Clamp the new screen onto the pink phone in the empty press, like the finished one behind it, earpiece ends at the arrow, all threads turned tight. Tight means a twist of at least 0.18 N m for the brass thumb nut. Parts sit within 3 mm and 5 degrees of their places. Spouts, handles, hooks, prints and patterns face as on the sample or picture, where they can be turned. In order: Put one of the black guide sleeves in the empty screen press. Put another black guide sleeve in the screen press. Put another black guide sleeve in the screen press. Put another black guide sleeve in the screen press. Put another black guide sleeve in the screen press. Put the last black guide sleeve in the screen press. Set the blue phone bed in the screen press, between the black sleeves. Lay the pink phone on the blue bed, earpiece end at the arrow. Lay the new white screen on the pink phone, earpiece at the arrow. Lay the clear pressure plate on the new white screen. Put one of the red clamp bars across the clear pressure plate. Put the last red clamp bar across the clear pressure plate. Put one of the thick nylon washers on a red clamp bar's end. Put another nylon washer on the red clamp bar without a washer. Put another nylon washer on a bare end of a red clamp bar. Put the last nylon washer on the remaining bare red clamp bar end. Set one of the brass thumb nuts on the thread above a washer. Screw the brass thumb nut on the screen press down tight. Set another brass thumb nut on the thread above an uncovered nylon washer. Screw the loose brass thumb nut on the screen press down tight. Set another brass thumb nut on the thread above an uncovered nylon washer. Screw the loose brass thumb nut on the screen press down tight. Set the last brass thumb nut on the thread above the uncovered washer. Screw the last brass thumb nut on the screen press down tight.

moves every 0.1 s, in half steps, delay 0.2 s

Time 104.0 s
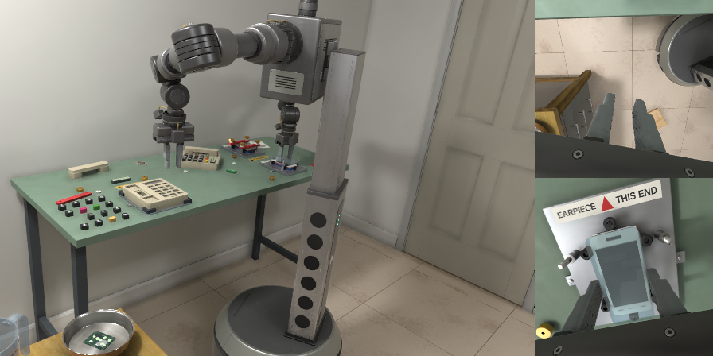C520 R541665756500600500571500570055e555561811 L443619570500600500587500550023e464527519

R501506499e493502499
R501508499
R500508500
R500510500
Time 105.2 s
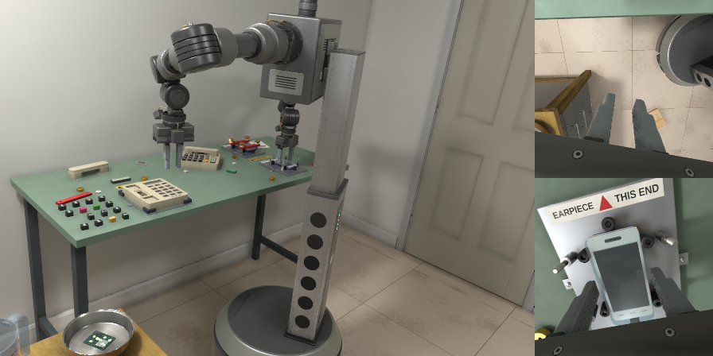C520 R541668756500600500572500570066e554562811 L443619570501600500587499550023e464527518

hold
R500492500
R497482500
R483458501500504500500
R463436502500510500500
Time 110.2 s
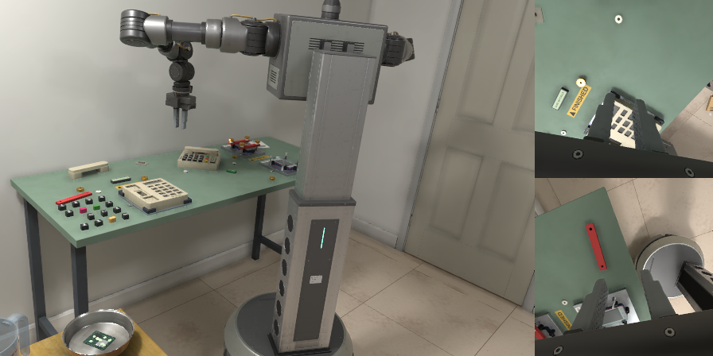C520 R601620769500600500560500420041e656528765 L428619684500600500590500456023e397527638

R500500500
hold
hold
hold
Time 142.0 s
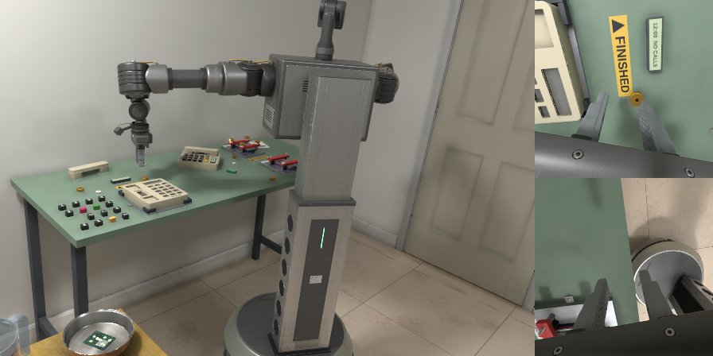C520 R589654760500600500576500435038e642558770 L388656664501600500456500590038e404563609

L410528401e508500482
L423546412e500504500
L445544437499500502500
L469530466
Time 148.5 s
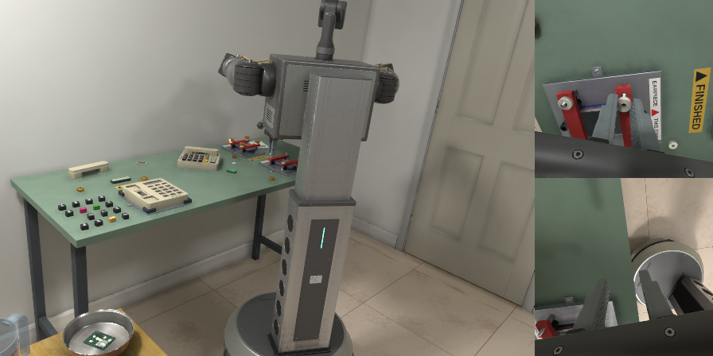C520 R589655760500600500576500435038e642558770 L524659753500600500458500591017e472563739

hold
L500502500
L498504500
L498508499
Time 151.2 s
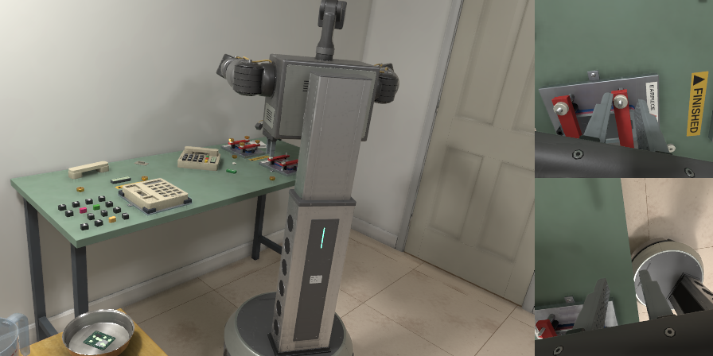C520 R589655760500600500576500435038e642558770 L520658753500600500458500591029e466561737

L369508502500498500500
L372524501500496500500
L391538500
L424540500
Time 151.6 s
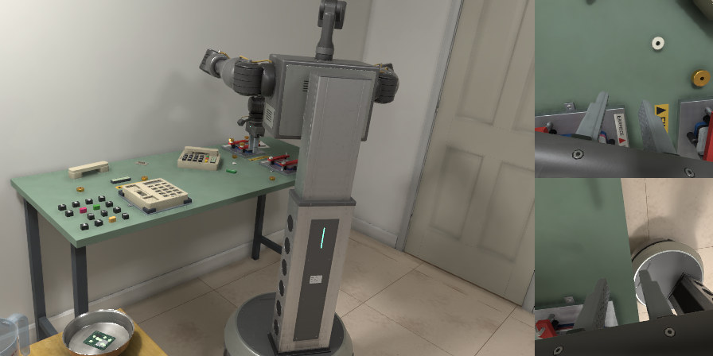C520 R589655760500600500576500435038e642558770 L496658754500600500457500590038e446560729

L459528500
L484514502
hold
hold
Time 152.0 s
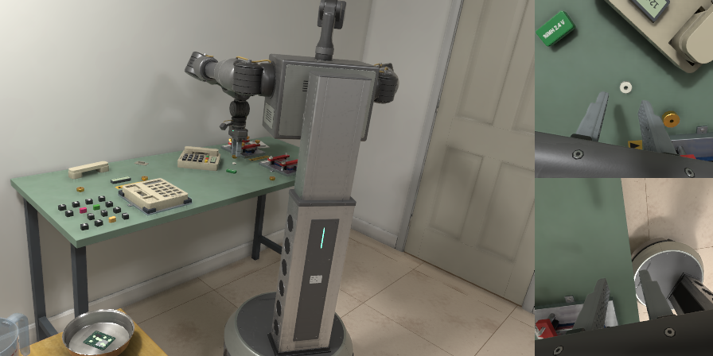C520 R589654760500600500576500435038e642558770 L482665754500600500456500590038e439564725

hold
hold
L500510498e502500501
L500520498
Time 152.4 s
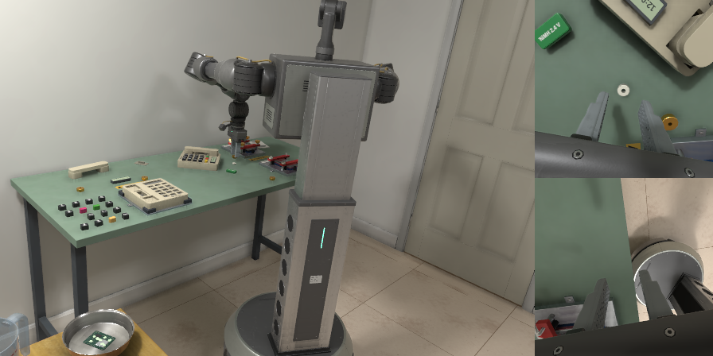C520 R589655760500600500576500435038e642558770 L482665754500600500456500590038e439564725

L502530500
L502534500
L500534498
L498528500
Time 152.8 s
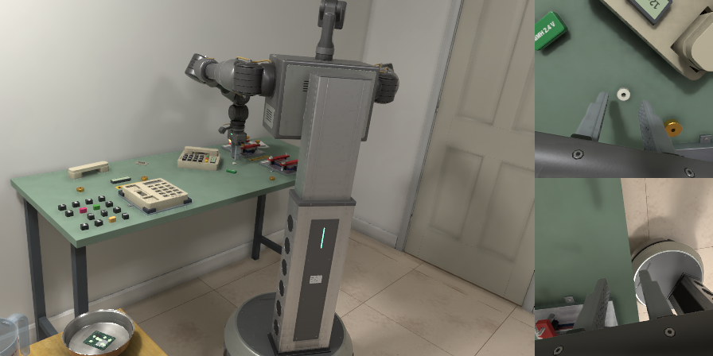C520 R589655760500600500576500435038e642558770 L482670754500600500456500590038e440567725

L500520500
L500512500500500500474
L500508500
hold
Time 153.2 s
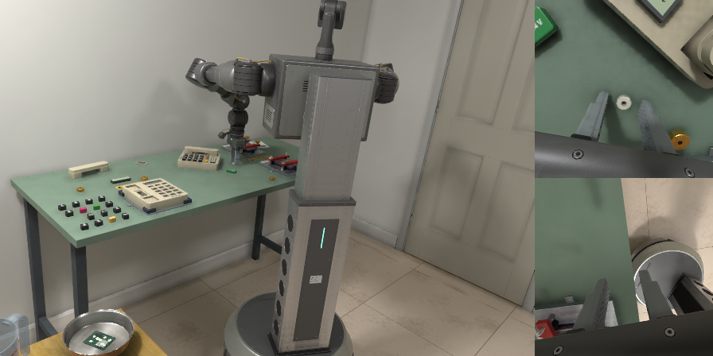C520 R589655760500600500576500435038e642558770 L482675754500600500456500590038e441570725

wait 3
L500500498500500500493
L500500498500500500504
hold
L500500500
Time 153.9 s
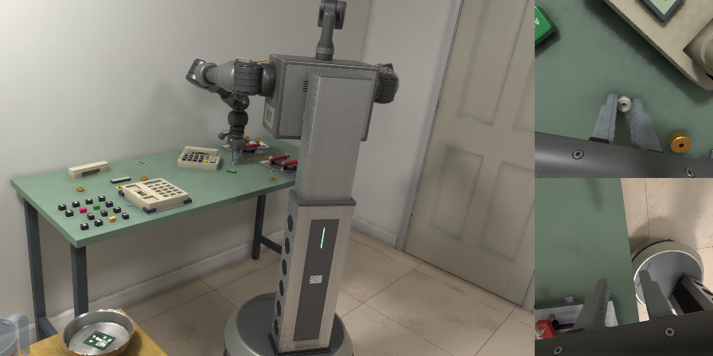C520 R589655760500600500576500435038e642558770 L482675754500600500456500590017e441571725

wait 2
L500492500
L504480501
L520452505
L542430512
L582420525e556446536
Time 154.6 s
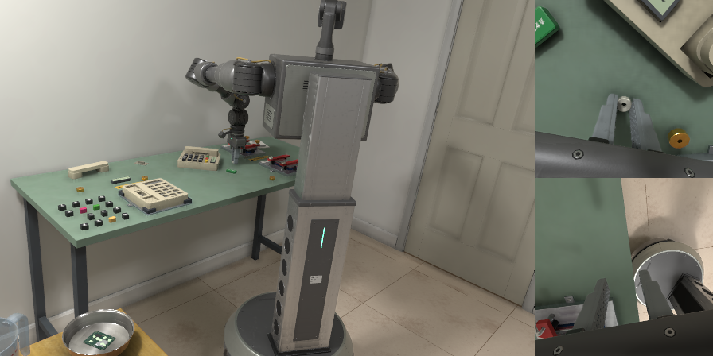C520 R589655760500600500576500435038e642558770 L483671754500600500456500590017e441568726

L615430533500502500500e591452552
L636454541
L642478543500502500500
L643494543500502500500
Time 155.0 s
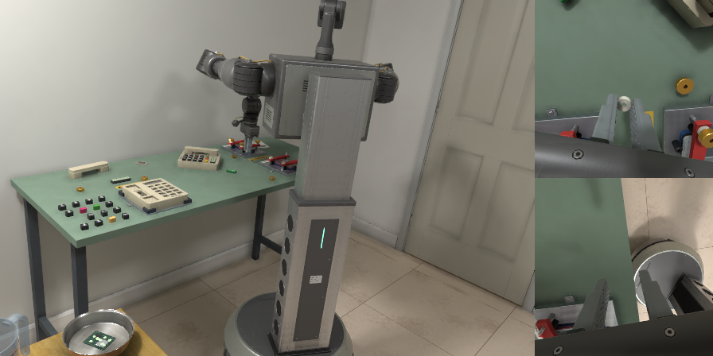C520 R589654760500600500576500435038e642558770 L503658760500600500457500590017e456560734

L642500541500502500500
L633500539
L620502534502502500500e628504510
L584506524e594506504
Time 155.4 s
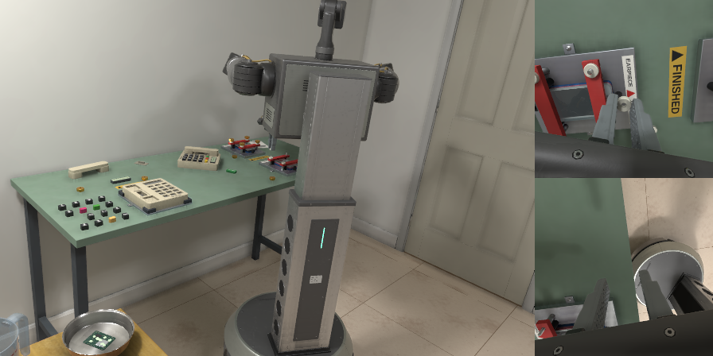C520 R589655760500600500576500435038e642558770 L531657769500600499458501591017e484562740

L547512515
L516510506
hold
hold
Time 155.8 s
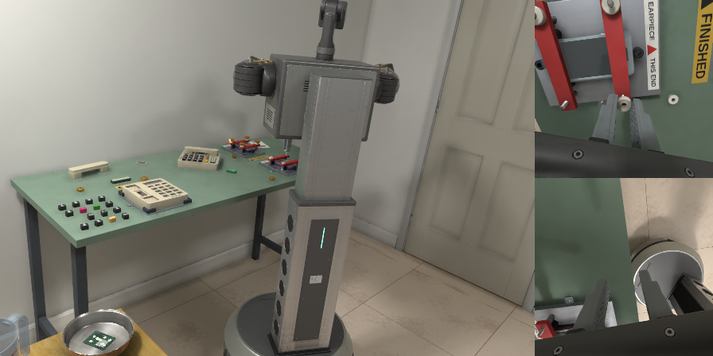C520 R589655760500600500576500435038e642558770 L543659772500600500458500591017e498564741

hold
hold
L502502500
L502504500
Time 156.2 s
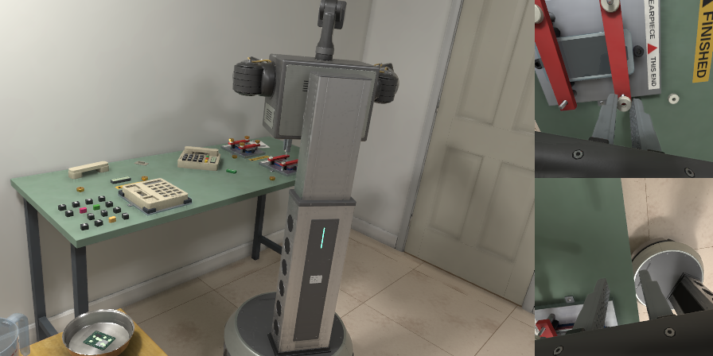C520 R589655760500600500576500435038e642558770 L543659772500600500458500591017e497564741

L502508500
L500510500
L500510500
L500510500
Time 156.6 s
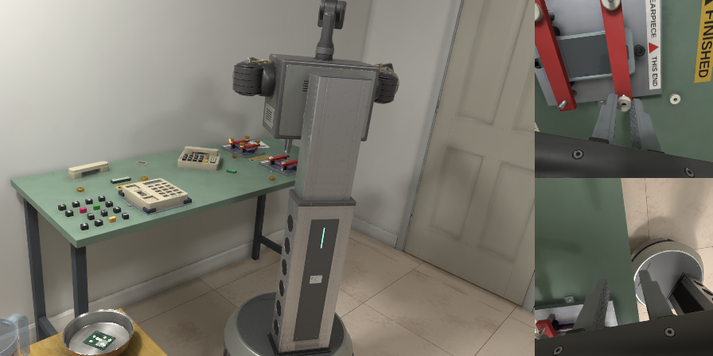C520 R589655760500600500576500435038e642558770 L543660772500600500458500591017e498565740

L500510500
L500510500
L500510500
L500512500
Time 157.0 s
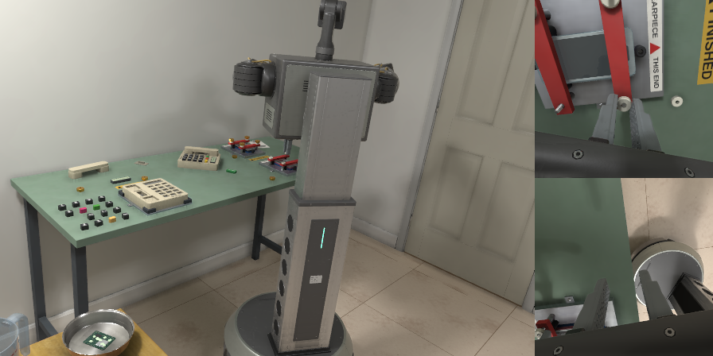C520 R589655760500600500576500435038e642558770 L543662772500600500458500591017e499566740

hold
L500504498
hold
hold
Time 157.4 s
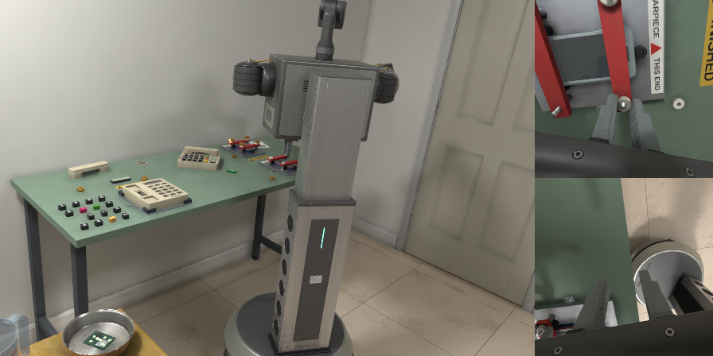C520 R589654760500600500576500435038e642558770 L543664772500600500458500591017e499567740

hold
L500502500500500500511
hold
hold
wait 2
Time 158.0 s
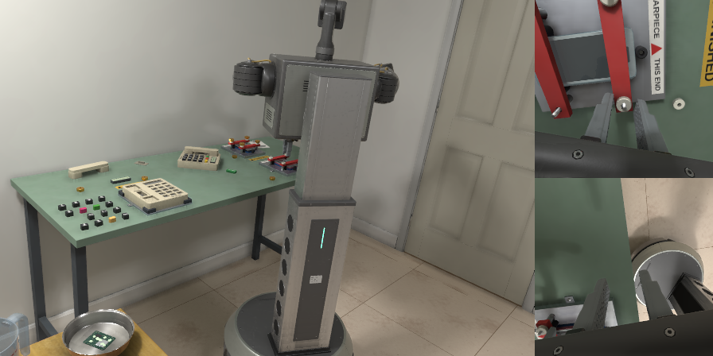C520 R589655760500600500576500435038e642558770 L543664772500600500458500591028e499568740

hold
L500492498
L495480497
R493500504 L476464485
R482500511 L452456471500498500500
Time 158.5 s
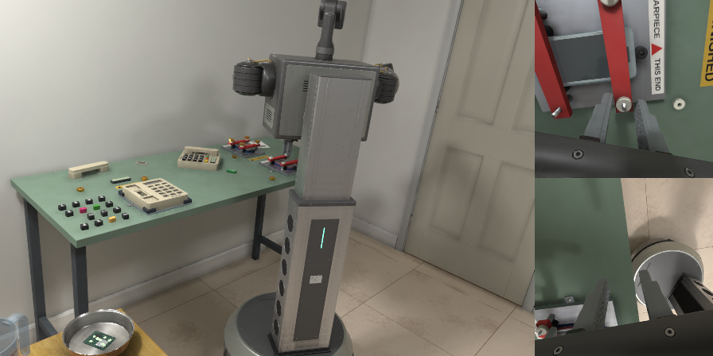C520 R589655760500600500576500435038e642558770 L543663772500600500458500591028e498567740

R455500526500498500500 L420466452498496500500
R428498541500494500500 L395482435498494500500e378480491
R405498557500492500500 L381494426498492500500e367486479
R390498564500492500500 L378498423500492500518e367490471
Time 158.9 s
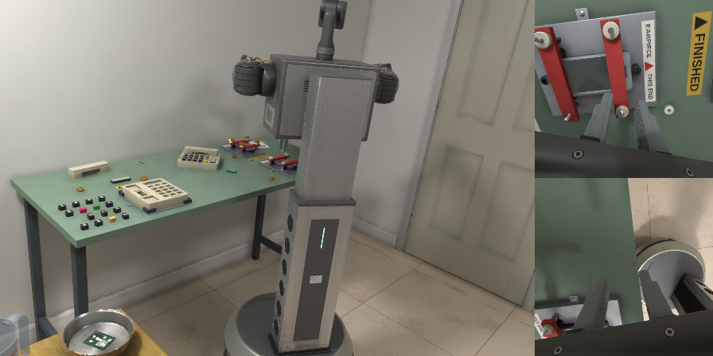C520 R584655764500600500576500436038e635558771 L533656765500600500457500590028e480562740

R387500567500494500500 L380500423500492498500e370498464
R387502567500494502500 L382502422498494499500e375494455
R387510567500492502500 L379502421498494500500e377496446
R389518567502492500500 L380498423498494500500
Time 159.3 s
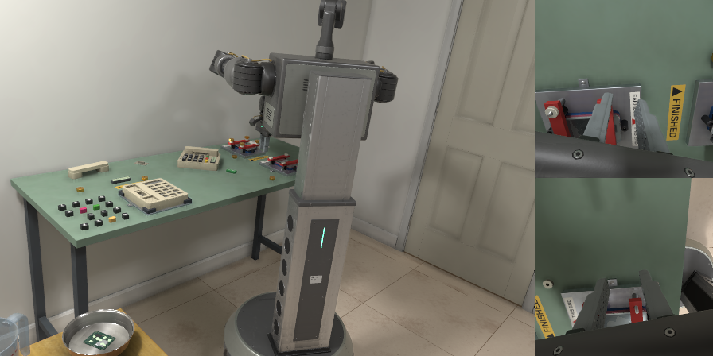C520 R563655777500600499580500439038e614558773 L509656750500600501452500588042e453560733

R397538560502494500500 L380500423498492500500
R410548553502494500500 L378500423498492500500
R439544538 L378502423498494500500e390496404
R466528523502498501500 L380500425500494500500e397492394
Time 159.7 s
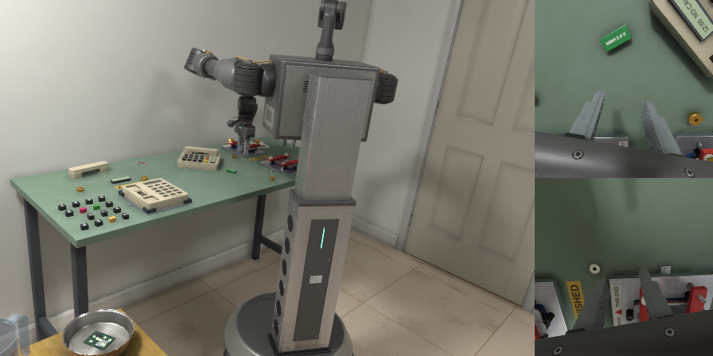C520 R542659789500600499582499443038e589565768 L485656735500600500448500585046e430560718

R490514509 L384500422500494500500
L384498422500492502500
L382498424500492502500
L380500425498494500500
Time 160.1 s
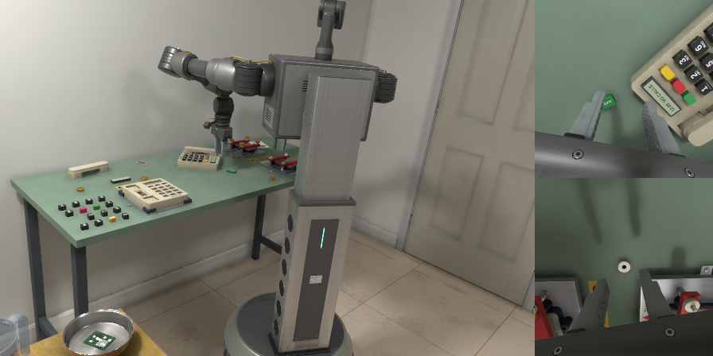C520 R535665793500600500583500445038e583568766 L461656720501600500444500583046e410559694

L380502423498494500500
L380500423500492500500
L380498425500492502500
L380500424500492502500
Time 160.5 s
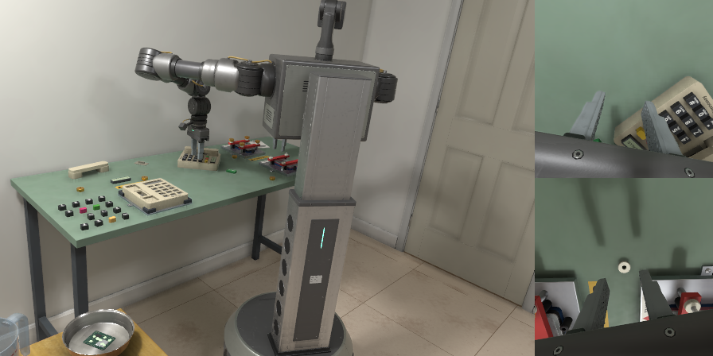C520 R535665793500600500583500445038e583568766 L437656705500600500440500580046e398560662

L380504424498494500500
L383510426500494500500
L390528430500494500500
L404546437500494502500
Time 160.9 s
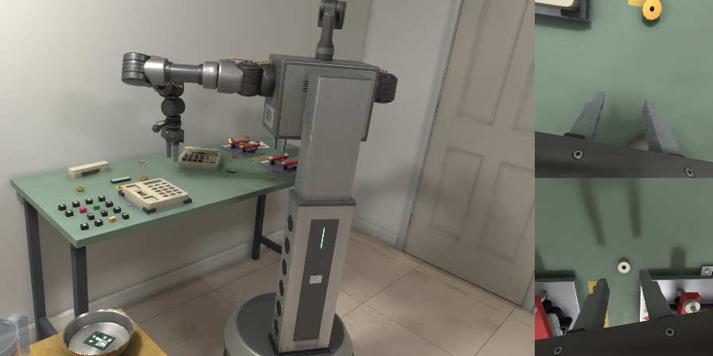C520 R535665793500600500583500444038e583568766 L413656690501600500436501577046e398562635

L434544457
L461530477
L486514493
hold
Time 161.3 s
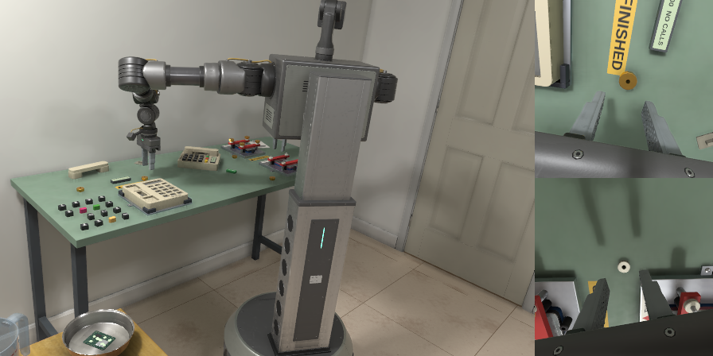C520 R535665793500600500583500444038e583568766 L397664679501600500434500575046e399563627

hold
hold
L500500500
R500506500
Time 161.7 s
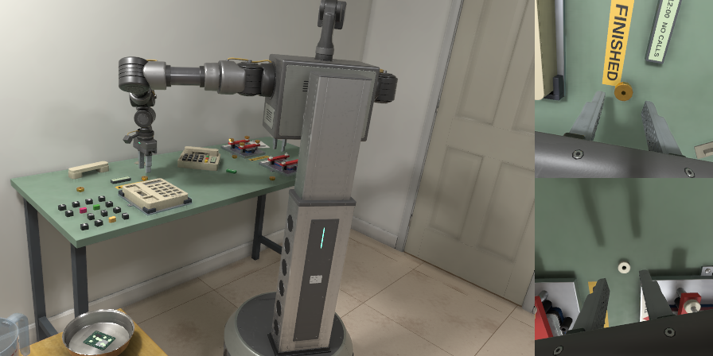C520 R535665793500600500583500444038e583568766 L396665678500600500434500575046e399563627

R502516501
R502526501
R502534501
R502534500
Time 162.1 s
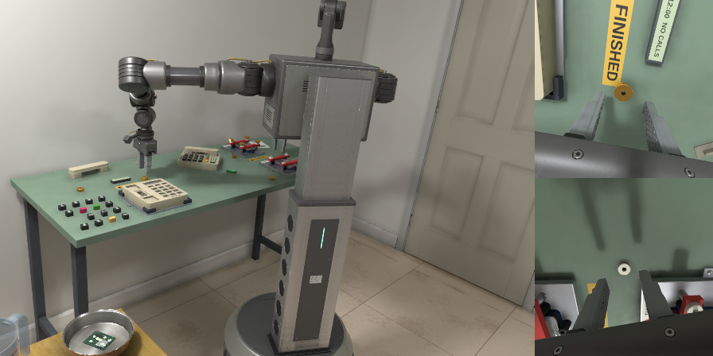C520 R535667794500600500583500445038e582570765 L395665678500600500434500575046e399563627

R502532500
R502524501500500500500
R500516500
R500510500500500500474
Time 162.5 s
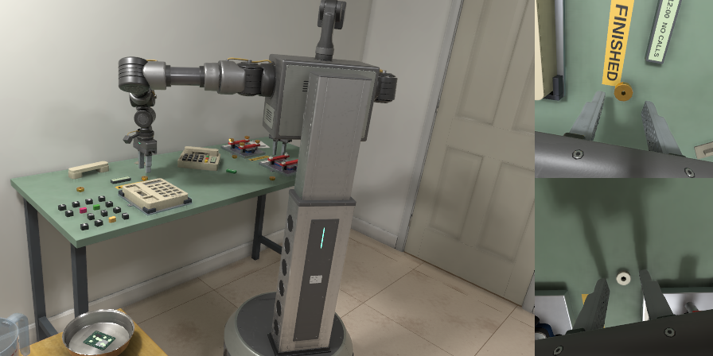C520 R536674794500600500583500445038e581575764 L395665678500600500434500575046e399563627

R500506500
hold
hold
hold
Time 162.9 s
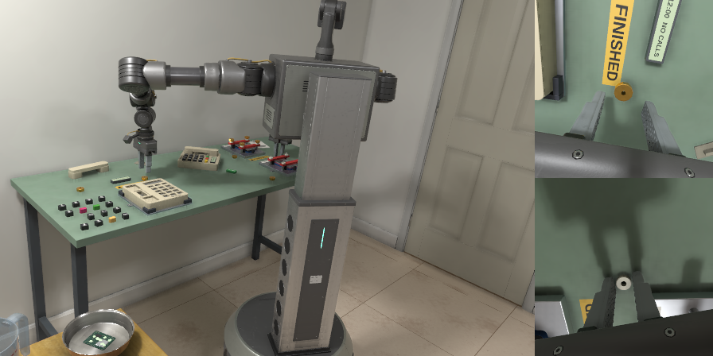C520 R536675794500600500583500445017e580576763 L395665678500600500434500575046e399563627

hold
R500500500500500500493
R500500500500500500504
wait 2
R500492500
R501482498
R506456492
R514434480e539442523
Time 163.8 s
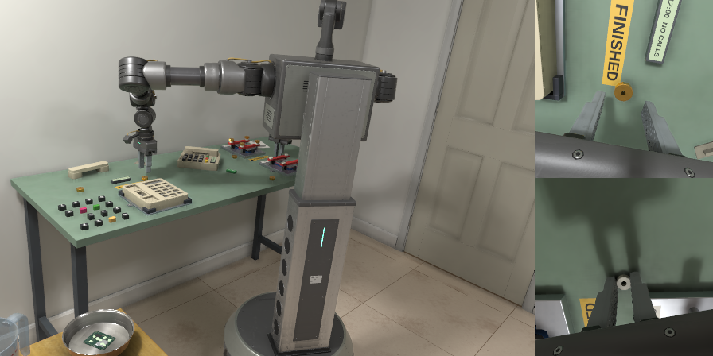C520 R536674794500600500583500445017e581575764 L395665678500600500434500575046e399563627

R532422453e567430531
R551426422498502500500
R567446397
R573472387498504499500
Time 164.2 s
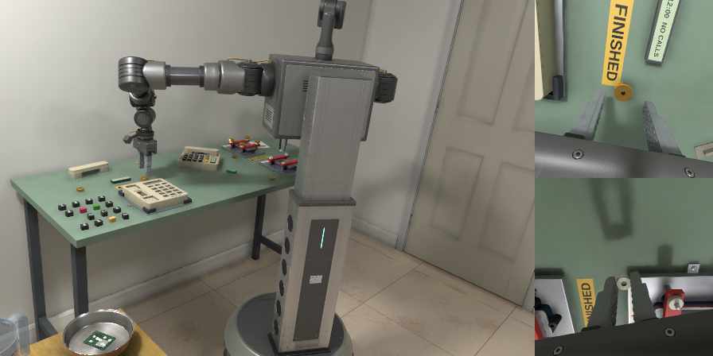C520 R541660785500600501583501444017e593563769 L395665678500600500434500575046e399563627

R573492385
R563502398e549500506
R544510427498502499500e530506503
R527516458
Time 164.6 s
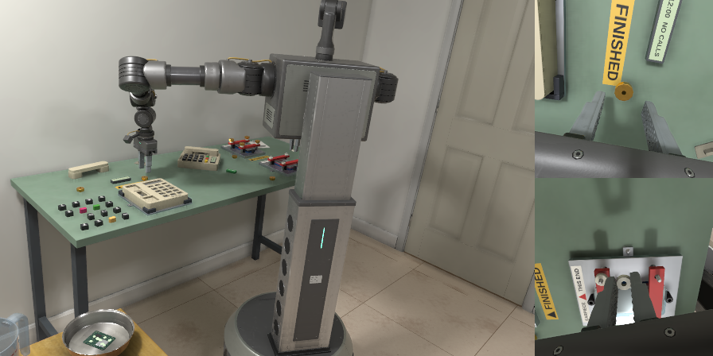C520 R554656764500600500582501443017e608561772 L396665678500600500434500575046e399563627

R512516483
R505508495500500500500
hold
hold
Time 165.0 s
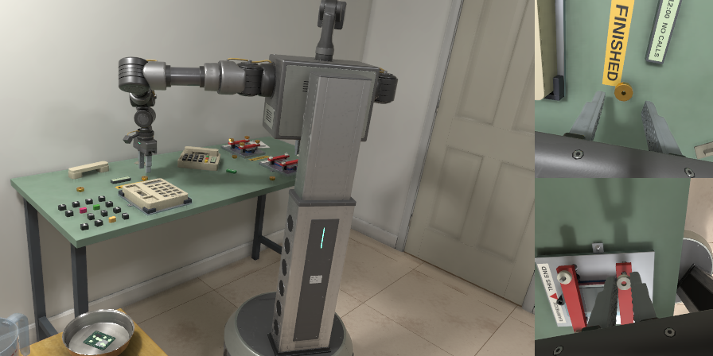C520 R558659758500600500582500442017e610563772 L395665678500600500434500575046e399563627

hold
R500502500
R500504500
R500508500
R500510500
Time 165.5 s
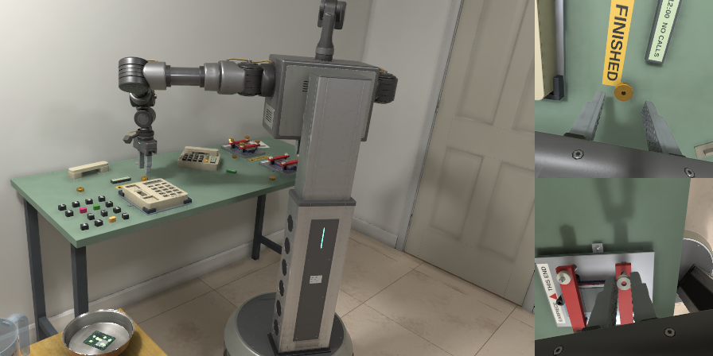C520 R558659758500600500582500442017e610563772 L395665678500600500434500575046e399563627

R500510500
R500510500
R500510500
R500512500
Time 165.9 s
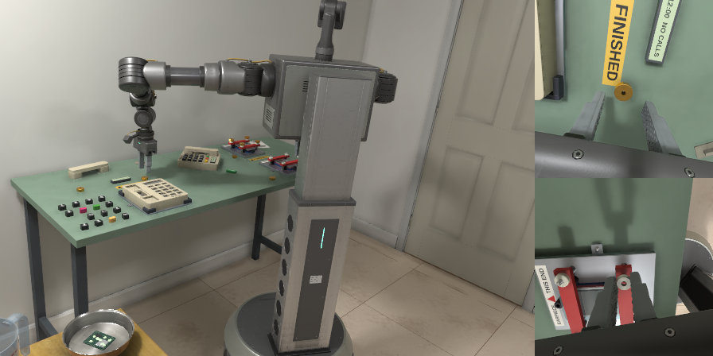C520 R558661758500600500582500442017e610565772 L395665678500600500434500575046e399563627

R500512500
R500512500
R500508500
hold
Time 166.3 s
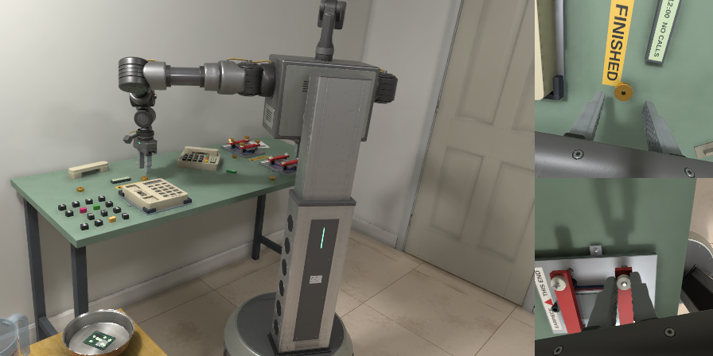C520 R558663758500600500582500442017e610567772 L395665678500600500434500575046e399563627

hold
R500502500500500500511 L500510500500498500500
L500520498
L500528498
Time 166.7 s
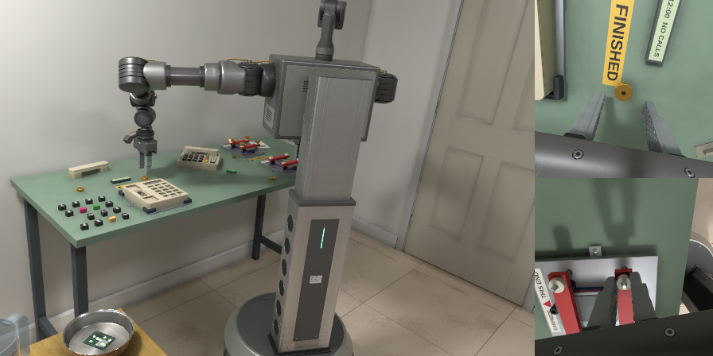C520 R558664758500600500582500442017e610567772 L396665678500600500434500575046e399563627

L500532500
L500530500
L500526500500498500500
L500518500
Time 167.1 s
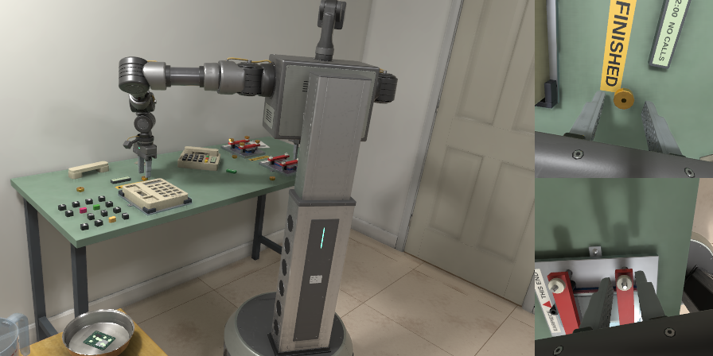C520 R558664758500600500582500442028e609567772 L395672678500600500433500575046e398564630

L502512500500500500471
L500506500
L500504500
hold
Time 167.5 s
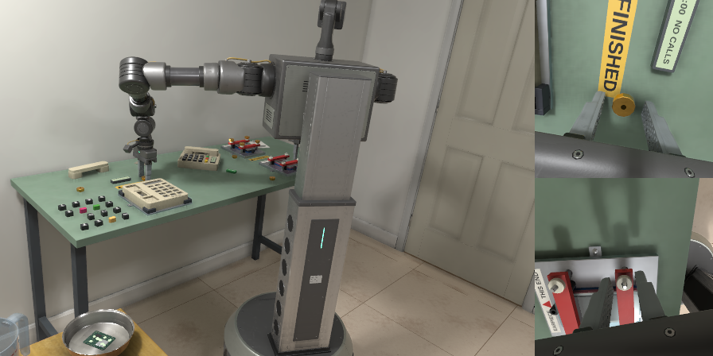C520 R558664758500600500582500442028e609567772 L395674678500600500433500574033e398564632

hold
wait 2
R502490500 L500494500
R504480499 L504482501
R514462499500494500500 L516454508
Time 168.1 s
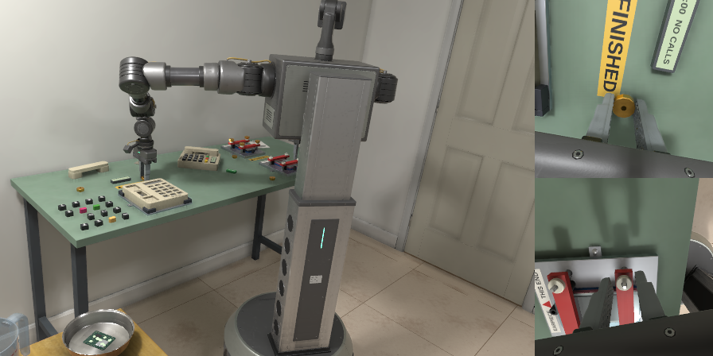C520 R558663758500600500582500442028e610567772 L395674678500600500433500574025e398564632

R534454496500488500518 L536430520
R569460489500476500500 L570416540
R603478485500466500500 L601420558
R626492483500456500500e614482494 L621442571498498500500
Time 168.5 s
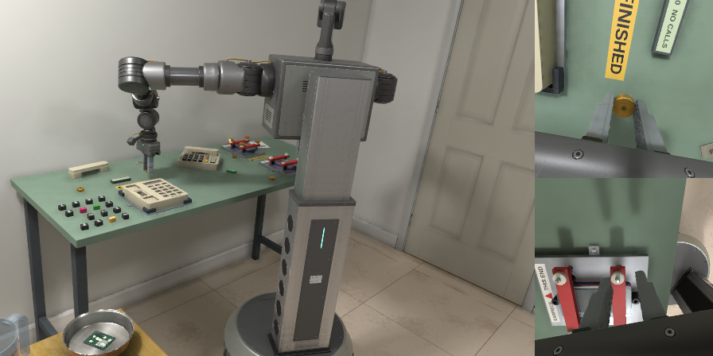C520 R564656757500600500586500449044e617561773 L402663682500600501433500574025e398563629

R632498482498454500500e624488486 L626468576
R625500481498456500500e620492477 L628490577
R609502481500462500500 L627498574e509496652
R573500488500472500500 L627500572e523494661
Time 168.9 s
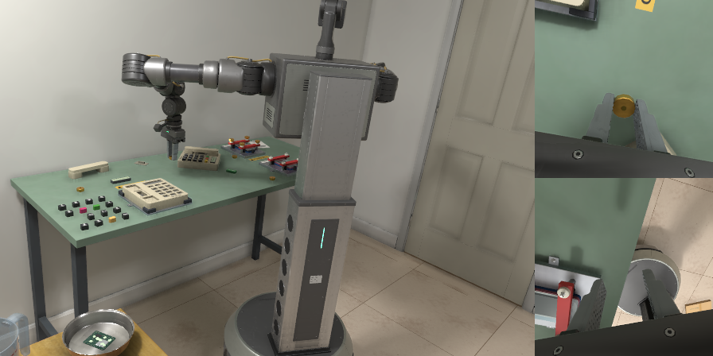C520 R589655754500600500597500477046e641558770 L426655696499600500432500574025e397561650

R542498494500484498500 L625498574501498498500
R518500498 L629502573
L627500574500498498500
R500500500500500500500 L625500574500498500500e588502655
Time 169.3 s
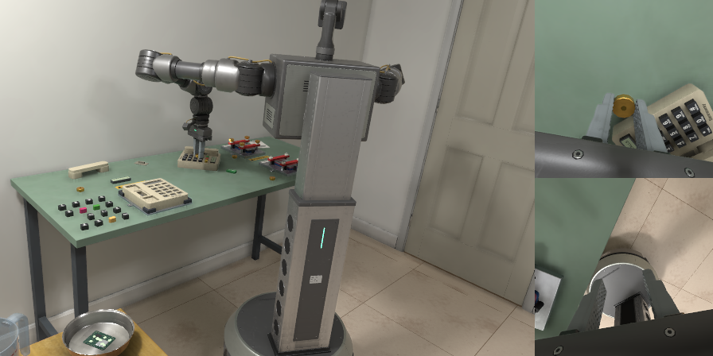C520 R600654752500600500600500490046e651558767 L451655711500600500432500573025e404561683

L627500574e603482652
L629498573e615478639
L627498574500498500500e615486616
L627498574e619500598
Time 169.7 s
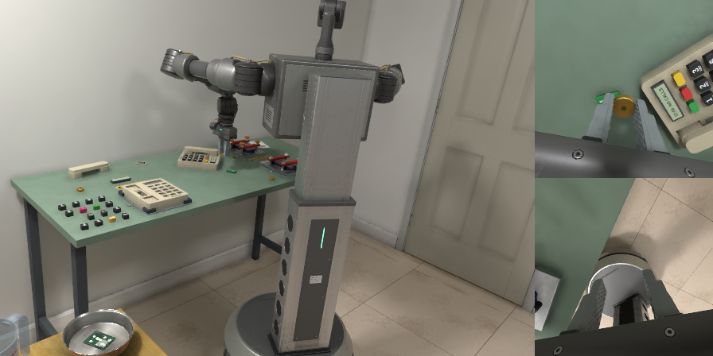C520 R600655752500600500600500490046e651558767 L476655725499600500431500572025e424560713

L625500574e622504585
L625500574e623506573
L625500574502498500500e625506562
L618502568e617506547
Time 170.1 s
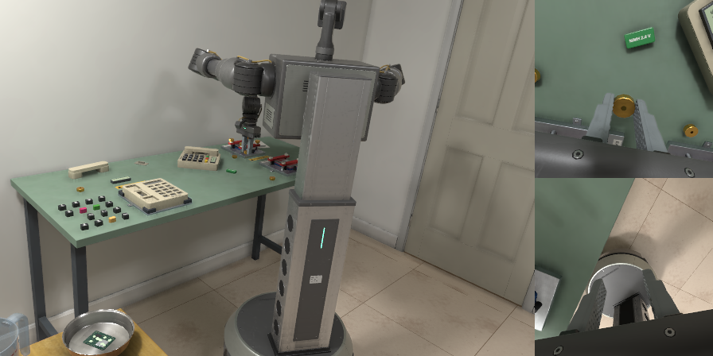C520 R600654752500600500600500490046e651558767 L502655740500600499430500572025e449560731

R500500500 L603506559
L572514542
L541518523
L515516509
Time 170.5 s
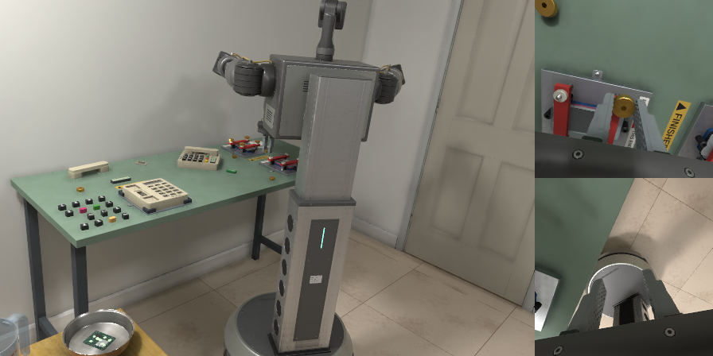C520 R600655752500600500600500490046e651558767 L522656752499600499430500571025e470562738

hold
L498500500
hold
hold
